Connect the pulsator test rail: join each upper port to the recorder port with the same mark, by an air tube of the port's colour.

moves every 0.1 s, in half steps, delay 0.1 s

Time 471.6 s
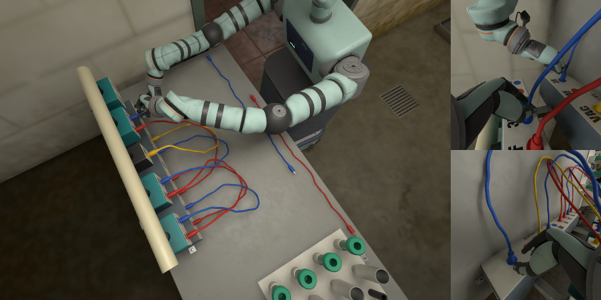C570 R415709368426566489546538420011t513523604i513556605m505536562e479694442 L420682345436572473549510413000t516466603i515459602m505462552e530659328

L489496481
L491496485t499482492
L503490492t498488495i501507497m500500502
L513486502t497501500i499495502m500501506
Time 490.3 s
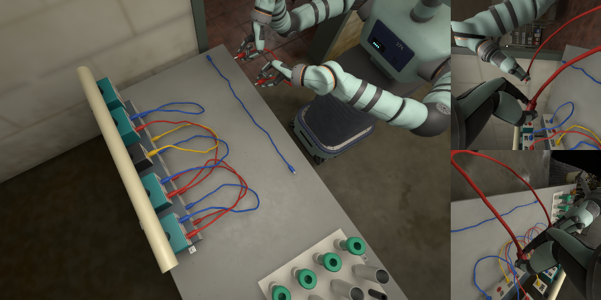C570 R507666392428569493546539420003t513528604i513550605m506538553e555682444 L522666366431571489547532418004t514474604i513451605m505462553e629646321

L503496502
Rt500511497
hold
hold
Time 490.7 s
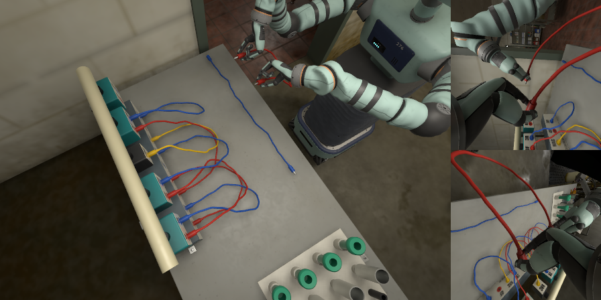C570 R507666392428569493545539420003t512528604i513550605m506538553e555683443 L522666366430571488547532418004t513474604i513451605m505462553e629646321

hold
hold
B502499500
B507497500
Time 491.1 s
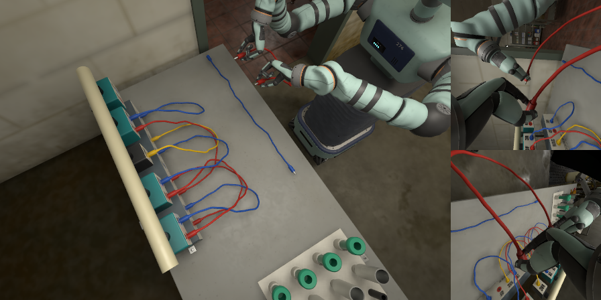C570 R507666392428569493545539420003t512528604i513550605m506538553e555682443 L522666366430571488546532418004t513474604i513451605m505462553e629646321

B515493500
B524488500
B533484500
B540481500
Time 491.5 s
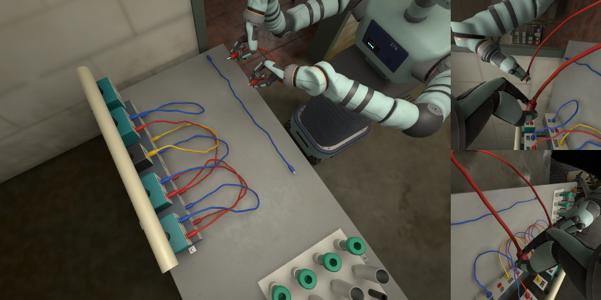C570 R496666391428569493545539420003t512528604i513550605m506538553e544683442 L511666365430571488546532418004t513474604i513451605m505462553e617647320

B545478500
B550476500
B554474500
B555473500
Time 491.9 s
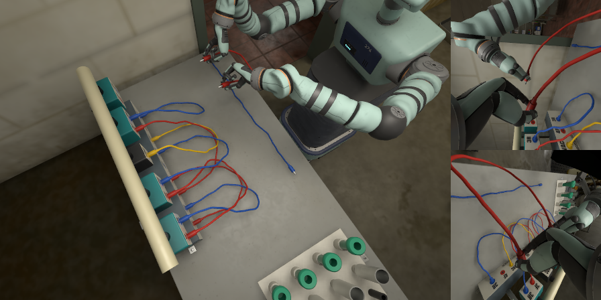C570 R475666389428569493545539420003t512528604i513550605m506538553e526683441 L490666363430571488546532418004t513474604i513451605m505462553e600647319

B556473500
B556473500
B554474500
Rt502511496 B550475501
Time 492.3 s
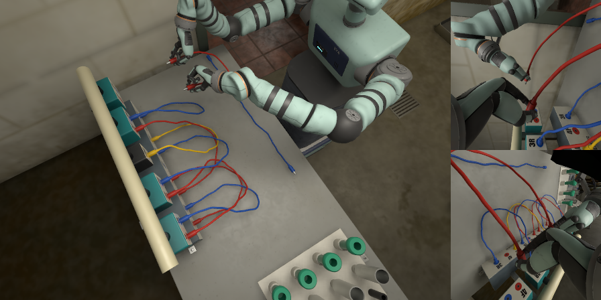C570 R447666388428569493545539420003t512528604i513550605m506538553e499682439 L462666361431571488547532418004t513474604i513451605m505462553e572646317

B546478500
B540481500
B533484500
B526487500
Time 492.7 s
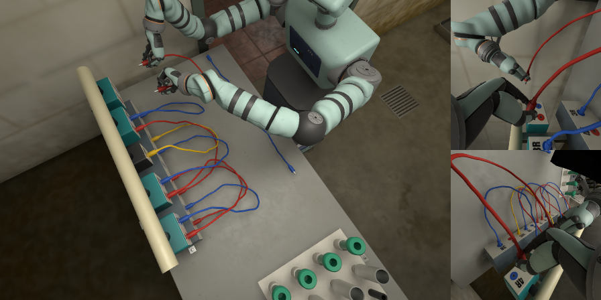C570 R425666386428569493546539420003t512528604i513550605m506538553e476682438 L440667360431571488547532418004t513474604i513451605m505462553e550646315

B517491500
B508496500
hold
hold
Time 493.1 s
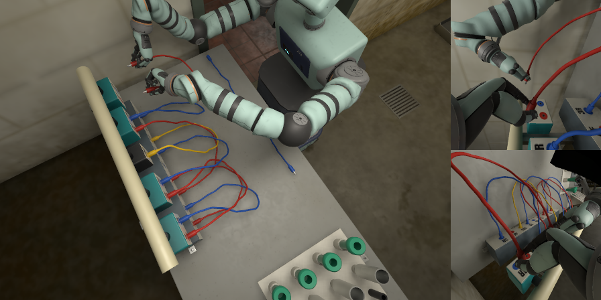C570 R418666386428569493546539420003t512528604i513550605m506538553e466682437 L433666360431571488547532418004t513474604i513451605m505462553e541646315

hold
hold
hold
hold
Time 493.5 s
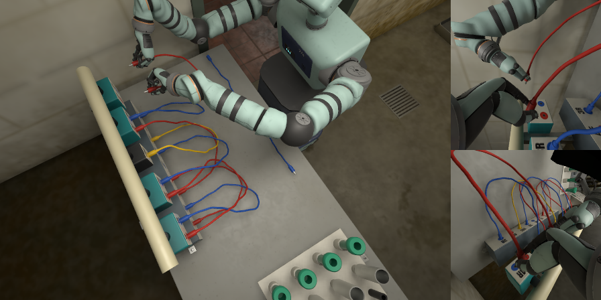C570 R419666385428569493546539420003t512528604i513550605m506538553e467683437 L434666359430571488547532418004t513474604i513451605m505462553e541646315

hold
hold
hold
hold
